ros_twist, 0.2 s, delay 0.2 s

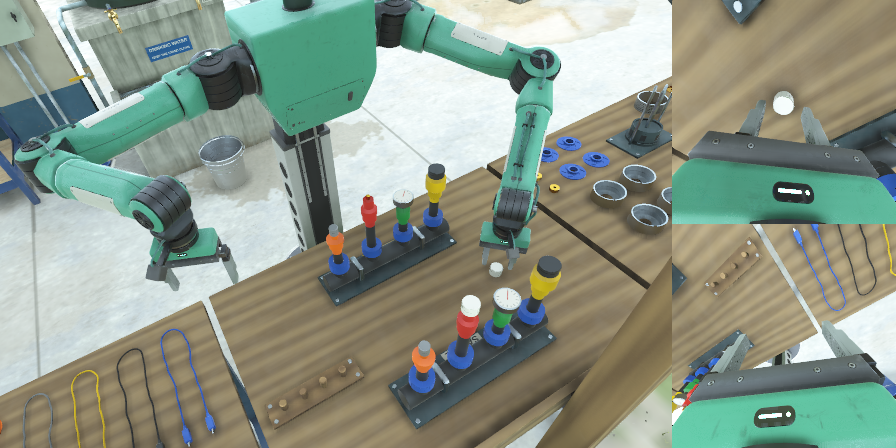R 490 -462 322, 1 1 -100, -41 -91 -1, 108. L 621 215 45, 0 -1 -100, -73 -68 0, 53. Base. Camera 1093 -415 983, -64 26 -72, 48 87 -11

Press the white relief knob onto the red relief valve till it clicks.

right_twist: {linear: {x: 0.000, y: 0.000, z: 0.000}, angular: {x: 0.00, y: 0.00, z: 0.00}}
right_gripper: {position: 0.108}
left_twist: {linear: {x: 0.002, y: 0.002, z: -0.074}, angular: {x: 0.00, y: 0.00, z: 0.00}}
left_gripper: {position: 0.053}
cmd_vel: {linear: {x: 0.000, y: 0.000}, angular: {z: 0.00}}
